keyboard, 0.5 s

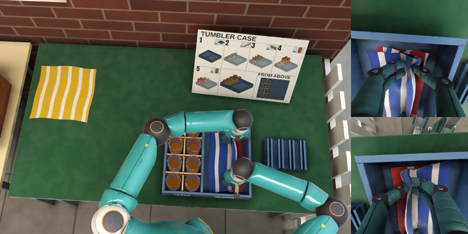R 210 1424 242, -1 100 -1, -100 -1 4, 0, tips 0 -7 145, 12 10 147, -12 9 147. L 219 1426 414, 0 100 0, 100 0 -4, 15, tips 0 16 145, 12 -15 146, -12 -15 147. Base. Camera 1461, -1 94 34, 100 1 0

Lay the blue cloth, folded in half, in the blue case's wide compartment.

L> d1 f1 s19 x1
